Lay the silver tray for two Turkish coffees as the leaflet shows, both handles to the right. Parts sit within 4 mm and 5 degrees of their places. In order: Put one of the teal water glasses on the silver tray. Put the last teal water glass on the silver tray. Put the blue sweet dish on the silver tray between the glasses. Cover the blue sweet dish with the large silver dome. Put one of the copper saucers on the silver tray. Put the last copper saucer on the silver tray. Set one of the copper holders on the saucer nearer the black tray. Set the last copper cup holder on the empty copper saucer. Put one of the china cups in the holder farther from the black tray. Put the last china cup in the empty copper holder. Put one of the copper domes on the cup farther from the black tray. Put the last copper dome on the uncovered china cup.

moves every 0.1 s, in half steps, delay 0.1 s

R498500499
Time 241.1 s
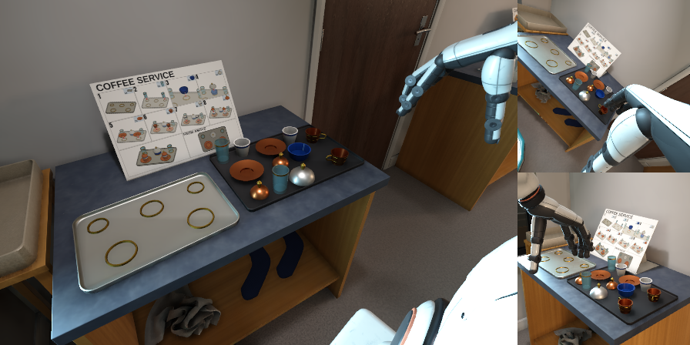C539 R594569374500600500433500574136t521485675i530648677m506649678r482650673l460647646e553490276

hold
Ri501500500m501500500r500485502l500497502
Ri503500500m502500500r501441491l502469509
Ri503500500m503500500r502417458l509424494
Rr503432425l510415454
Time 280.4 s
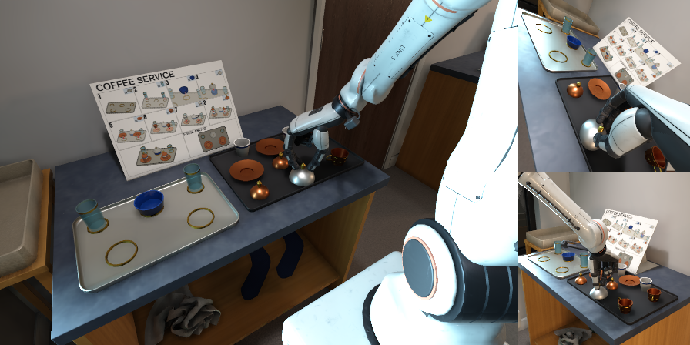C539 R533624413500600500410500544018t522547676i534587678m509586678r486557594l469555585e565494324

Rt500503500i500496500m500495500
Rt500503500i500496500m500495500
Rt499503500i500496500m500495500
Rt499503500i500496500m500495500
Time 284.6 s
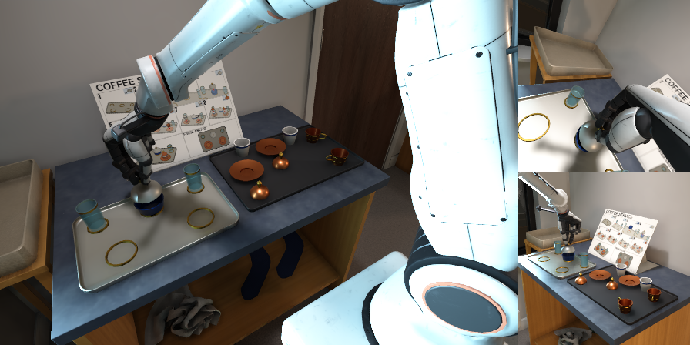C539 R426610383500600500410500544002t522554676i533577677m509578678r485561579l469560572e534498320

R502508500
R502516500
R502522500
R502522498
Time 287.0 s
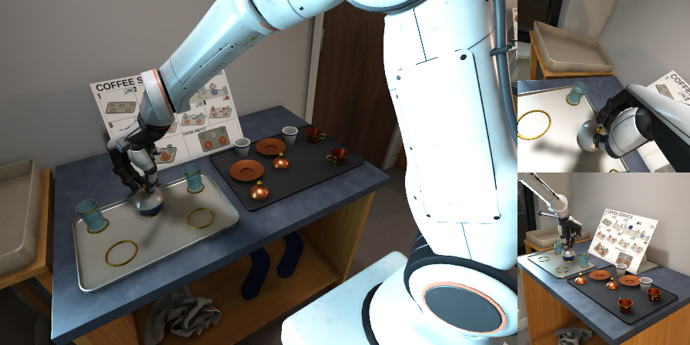C539 R426614383500600500410500544023t522545676i534589678m509589678r486557590l470556581e533499320

R572460538500504500500r500500503l500500502
R588480549500506500500
R598500555498508500500t500494500i500506500m500505500l501499502
R596510554498508500500t500488500i500511500m500511500
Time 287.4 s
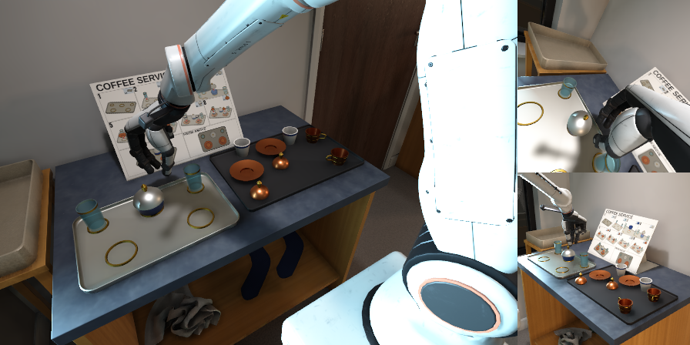C539 R439607391500600501411499546023t522545676i534589678m509589678r486557593l469556583e540496319

R598514555500508498500t500484500i500516500m500516500
R598518553500508498500t500483500i500517500m500517500
R596518553500508498500t500483500i500517500m500517500
R594520552500506498500t500482500i500517500m500517500
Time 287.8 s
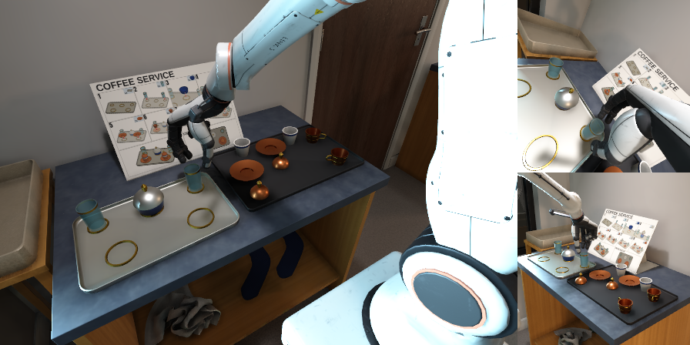C539 R460610403499600500414499551056t521528676i534606678m509606678r486557594l470556585e547494320

R592524550500506498500t500482500i500517500m500517500
R592528550500508498500t500482500i500517500m500517500
R583532544500508498500t500484500i500515500m500515500
R568534537500506498500m500510500
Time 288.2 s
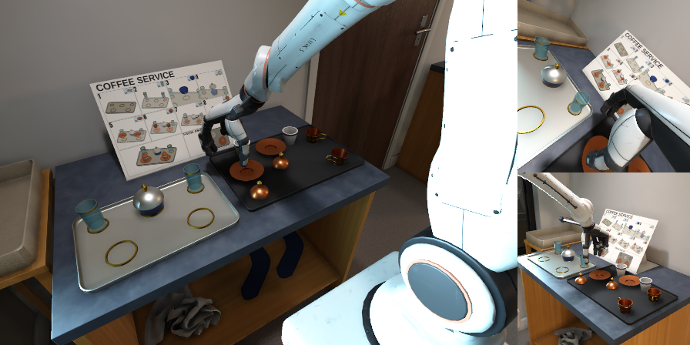C539 R482616415499600500417499556108t521502677i534631679m509631678r486557594l470556585e552495325

R546534525
R524530513500502498500
R511522504
hold
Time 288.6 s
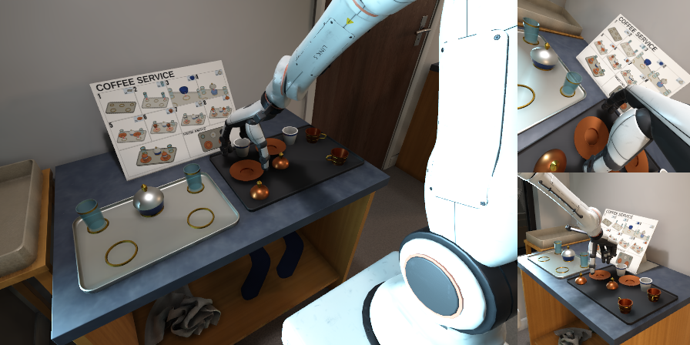C539 R490622420499600499419500558122t521495677i534638678m509638678r486557594l470556585e552496329

hold
hold
hold
hold
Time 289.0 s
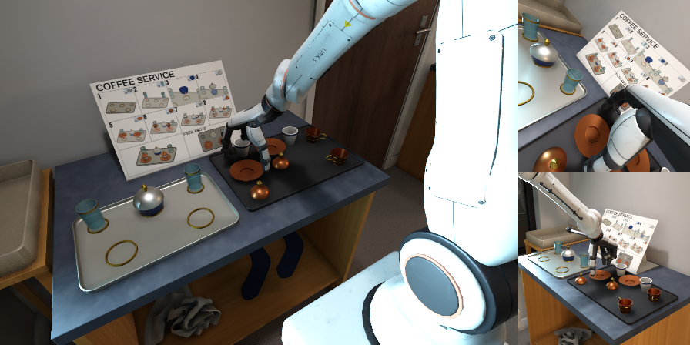C539 R490624420500600500419500558122t521495677i534638678m509638678r486557594l470556585e552497329

hold
R500498498
hold
R500498498
R500498498
hold
R500502498
R502518498
R502534498
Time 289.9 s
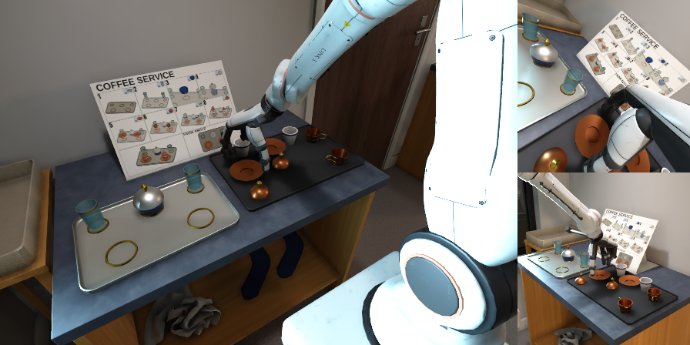C539 R490624420500600500419500558122t521495677i534638678m509638678r486557594l470556585e551497330

R502536498
R502526498t500503500i500499500m500497500
R502516498t500505500i500497500m500495500
R500510498t500505500i500497500
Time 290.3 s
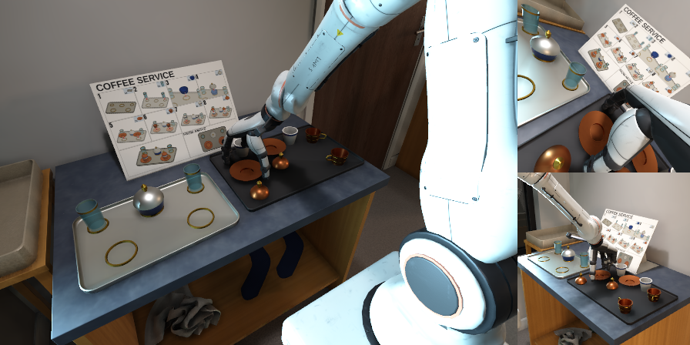C539 R490631420500600500419500558121t521496677i534638678m509638678r486557594l470555585e550498333

R500504498t500505500i500497500m500495500
Rt500505500i500497500m500495500
Rt500504500i500497500m500495500
Rt500504500i500497500m500495500
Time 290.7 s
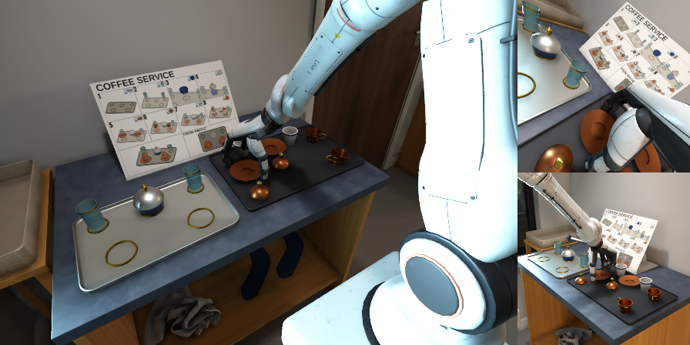C539 R490633420500600500419500558108t522503677i534633678m509631678r486557594l470555585e549499334

Rt499500500i500497500m500495500
Rt500499500i500497500m500501500
Ri500497500m500501500
Ri500497500
R502496498i500497500
R502480498t500501500i500501500
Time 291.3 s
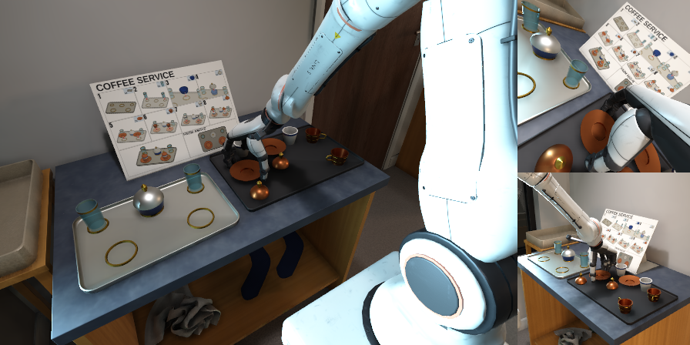C539 R490632420500600500419500558104t521503677i534627678m509629678r486557594l470555585e550499334

R501462494500504500500t500507501i500499500m500497500r500500499l500500499
R496440479500512500500t500513500i500496500m500494499r500500496l501500496
R493430462500520500500t500516500i499493500m500492499
R490444453502522498500t500498499i500498499m500498500r500500502l500500502
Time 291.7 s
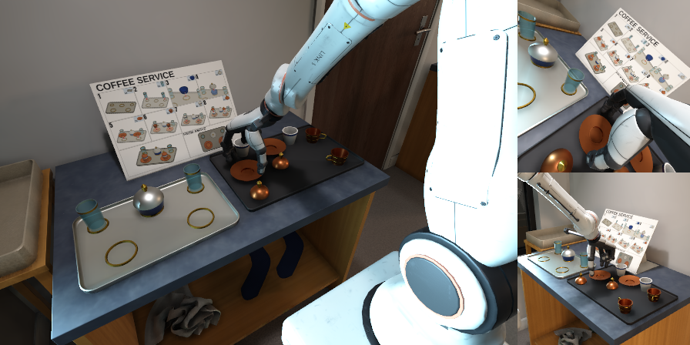C539 R490623417499600500422500563091t521512677i534625678m509625677r486557591l470556582e551496328

R489472451500520498500t500498500i500496500m500495501r500500503
R486488453498516500500t500502500i501495500m500495501l500500503
R486490455498516500500t500504500m500495500
R488492455500514500500t500504500i500495500m500495500
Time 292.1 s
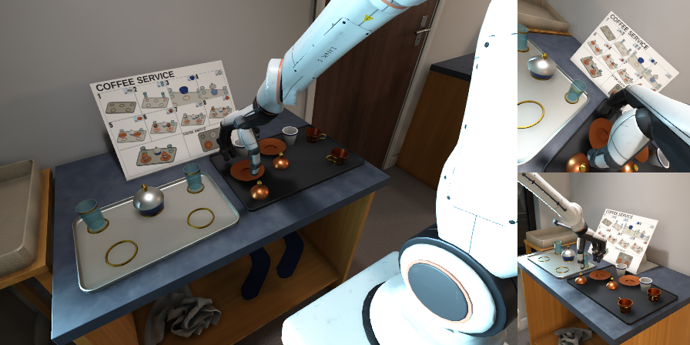C539 R487617407500600500433500574082t521515677i534619678m509618678r486557594l470555585e555492315

R489498461500512500500t500504500i500495500m500495500
R488500465498512500500i500495500m500495500
R486500467498512500500t500504500i500495500m500495500
R486502465500512500500t500504500i500495500m500495500
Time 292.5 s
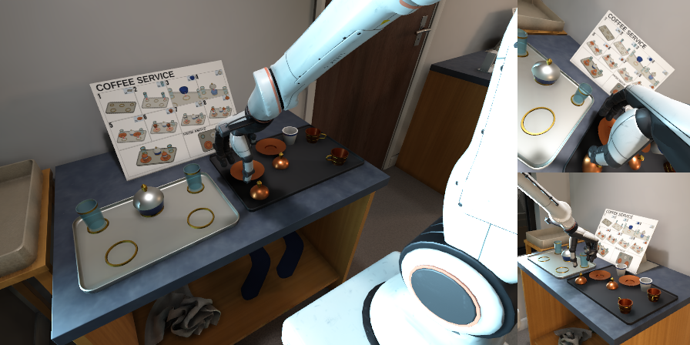C539 R484617398500600500441500581070t522520677i534612678m509612678r486557594l470555585e557491308

R488502467500512500500t500504500i500495500m500495500
R486502465498512502500t500504500i500495500m500495500
R483504462498514502500t500504500i500495500m500495500
R479502461500514500500t500504500i500494500m500495500
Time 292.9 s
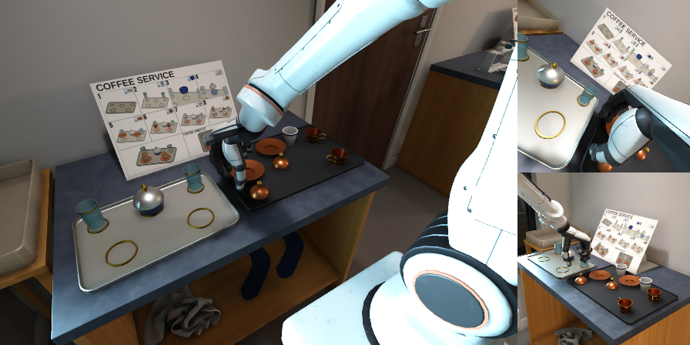C539 R481618391500600500449500586059t522525677i534605678m509605678r486557594l470555585e558490305

R477504459500516500500t500504500i500495500m500495500
R477504459500516500500t500505500i500494500m500495500
R470506452498520500500t500505500i500494500m500495500
R451506434498528500500t500505500i500494500m500495500
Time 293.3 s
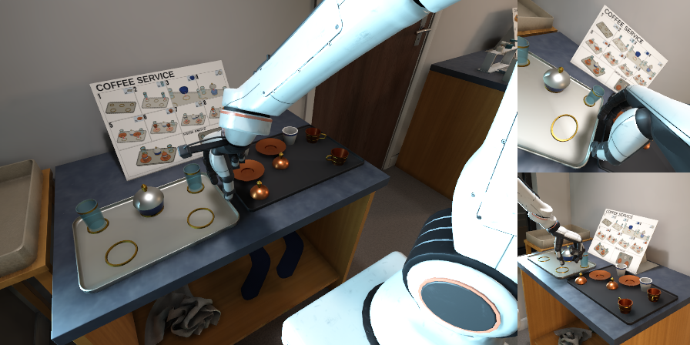C539 R475618381500600500461500592046t522530677i534598678m509598678r486557594l470555585e557490303

R435508423500534500500t500505500i500494500m500495500
R425510421500536500500t500505500i500494500m500495500
R420512428498536500500t500505500i500494500m500495500
R412512435498538500500t500505500i500494500m500495500
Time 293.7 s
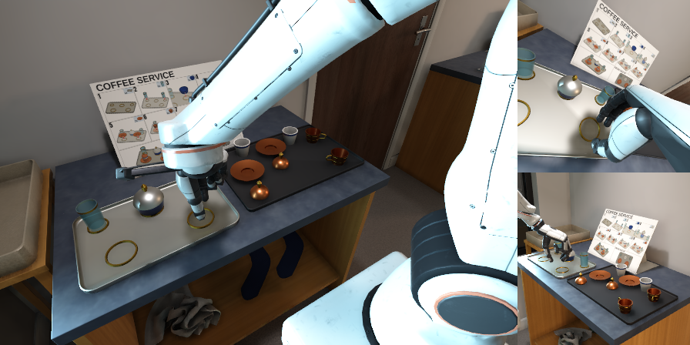C539 R462620367500600501484499599035t522535677i534591678m509593678r486557594l470555585e550491304

R409510442496536499500t500506500i500494500m500495500
R406510448496536499500t499506500i500494500m500495500
R403510453498536502500t499506500i500494500m500495500
R401510461498534502500t500506500i500494500m500495500
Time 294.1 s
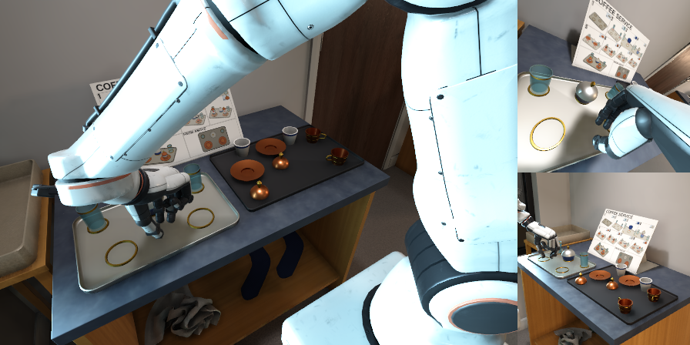C539 R439622353500600501516499599019t521543677i534582678m509585678r486557594l470555585e523500305

R408512469498532502500t500506500i500494500m500495500
R421514477498524500500t500506500i500494500m500495500
R438514484498516502500t500506500i500494500m500495500
R461514491t500506500m500495500
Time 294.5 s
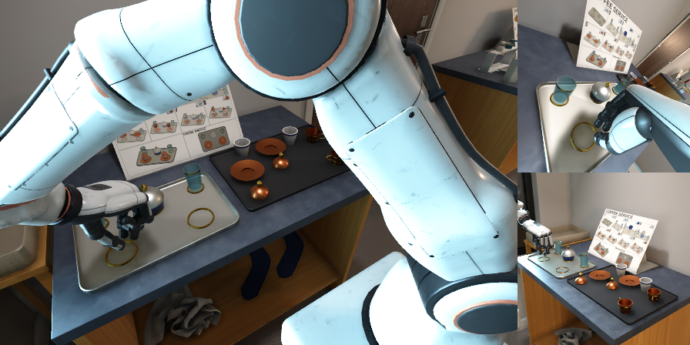C539 R421625348501600501535499594005t521551677i534575679m508579678r486557594l470555585e505512304

R480512496500502502500t500506499m500494499
Rt500506499
R500500500t500503499i499499499m500499499
Rt500507498i499497498m500498499r500500498l500500498
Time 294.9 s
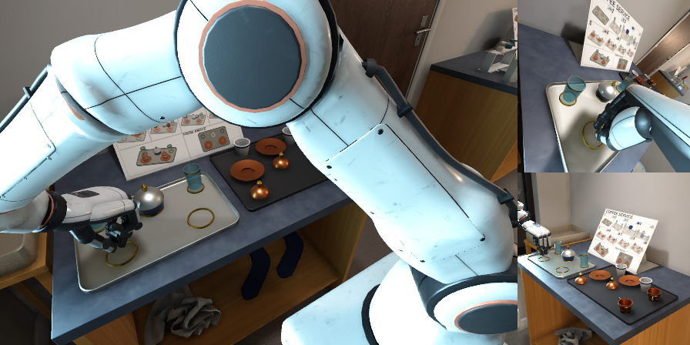C539 R418627347501600500536499593000t522557676i534573678m508573677r486557594l470555585e503515304

R502498500t501512496i498494497m500495498r500500496l501500496
Rr500500496l501501496
Rt501502500i500498500m500499500r500500496l502501496
R502496502t501500500i500499500m500501500r500500496l501501496
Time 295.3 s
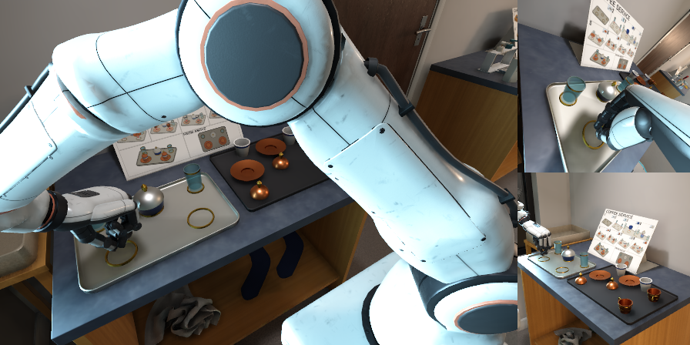C539 R418627347500600500535500594000t521559676i534572678m509572677r486557589l470556580e503515304

Rr500501496l500500497
Rt500501499l499501498
Rr499502499
hold
R504498499t500501500l501500501
R511490504t500488503i502513503m501513503r500500502l501499502
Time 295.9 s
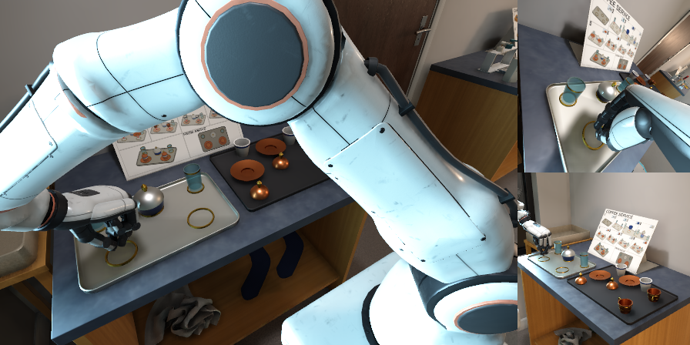C539 R418627347500600500535500594000t521558676i534572678m509573677r486559585l469558577e503515304

R521480510500498500500t499461504i504538504m501541504r500498504
R547476523500488500500t501447502i504557501m500555502r500499507l500500504
R573480536500478500500t500452498i498547498m499540499r500499507l500500504
R585482546500470500500i496528496m499526497r500500503
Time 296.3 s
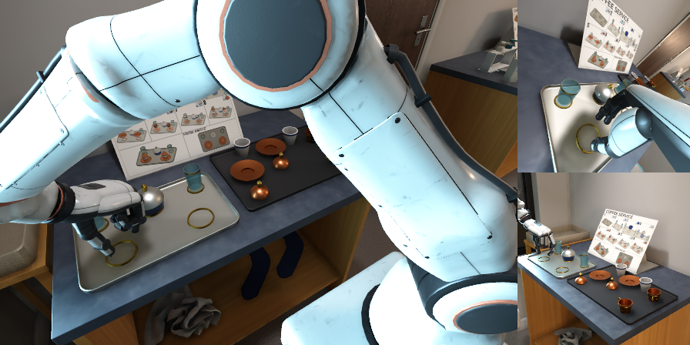C539 R423624350500600500532499595067t521522680i538610682m510612681r486557590l469557580e508510305

R586482551500464500500r500500502l500500502
R583484554500464500500i499504499l501499502
R583484556500464500500m500502499
R582486560500464500500
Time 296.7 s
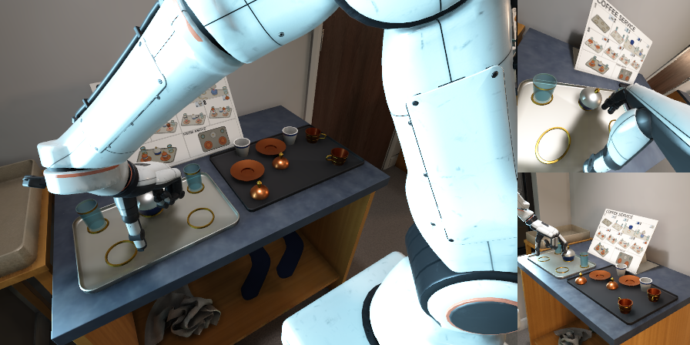C539 R443621363500600500503500600121t521495677i534638678m509638678r486557594l470556584e532496307

R578486561502466500500
R575486565502466500500
R573484567502464498500
R569484568502466500500
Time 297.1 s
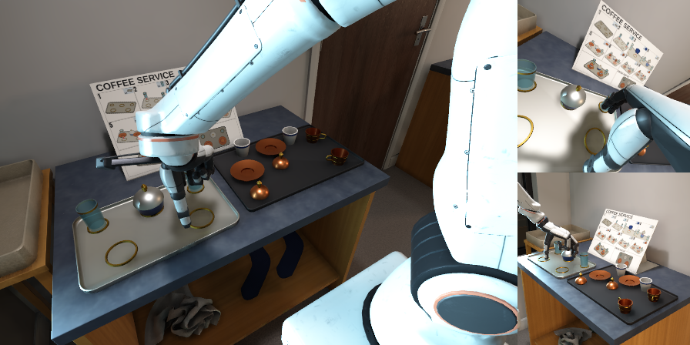C539 R459618376500600499476501597122t521495677i534638678m509638678r486557594l470556584e548492307

R563486567502468500500
R551488556502474500500
R538490546502480500500
R530490536502484500500
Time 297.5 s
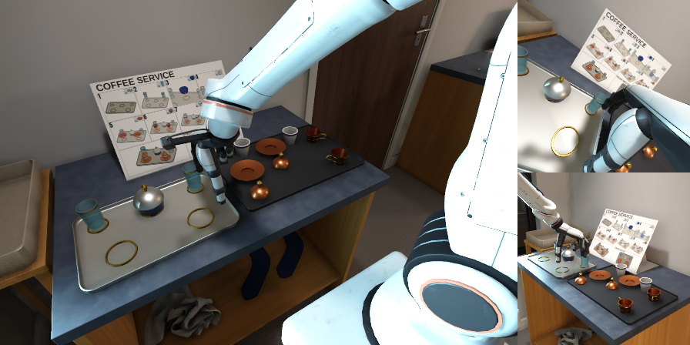C539 R470616388500600499456501590122t521495677i534638678m509638678r486557594l470556584e554491307

R528492534502486498500
R528492536502486498500
R526494535500486500500
R526496533500486500500
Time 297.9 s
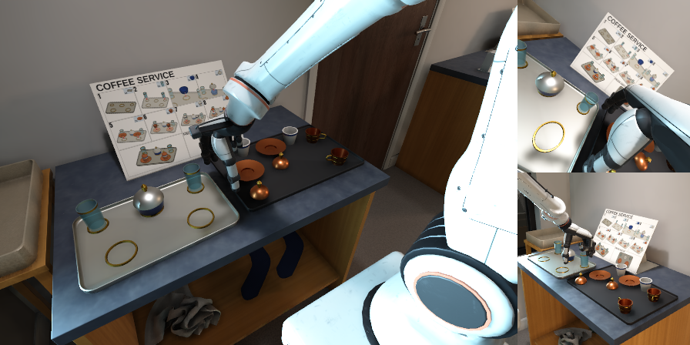C539 R477615397500600500444500583122t521495677i534638678m509638678r486557594l470556584e555491309

R525496531502486500500
R523496531502486500500
R523496531500486500500
R526500535500484500500
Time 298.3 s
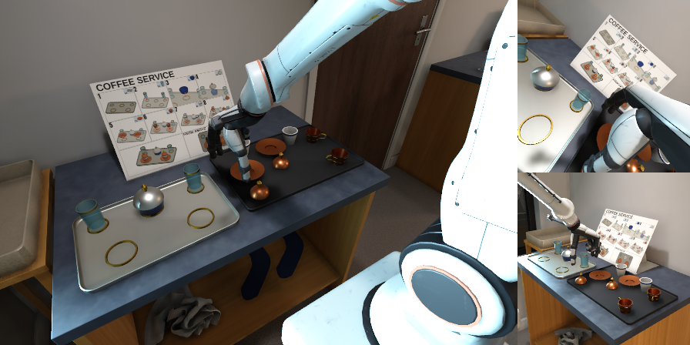C539 R481614404500600500436500577122t521495677i534638678m509638678r486557594l470556584e555491312

R527504540500484500500
R527508542500482500500
R526510544500482500500
R526520544502482500500
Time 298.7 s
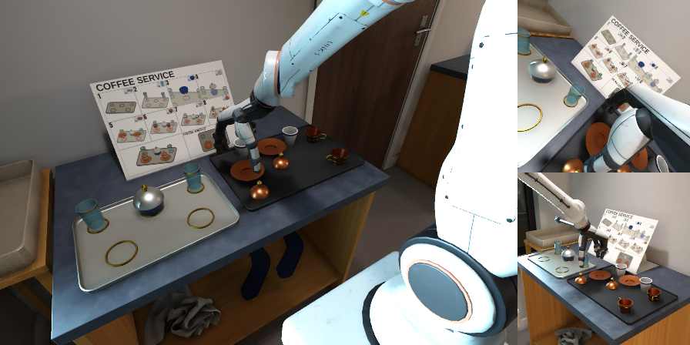C539 R487615413500600499426500567122t521495677i534638678m509638678r486557594l470556584e554493320

R525534541502482500500
R517538528500486500500
R508530514
R502516502
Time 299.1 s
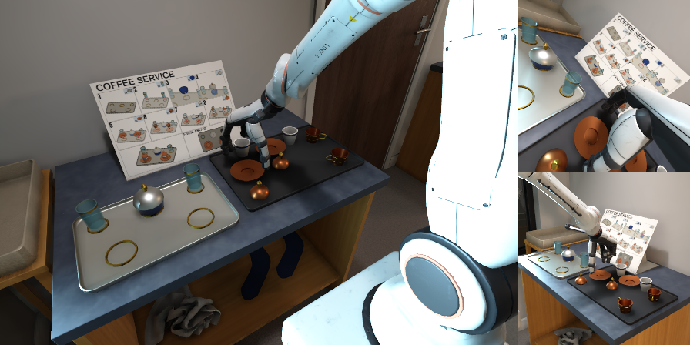C539 R491622420500600499419500559122t521495677i534638678m509638678r486557594l470556584e552496328

R500504498502500500500
hold
hold
hold
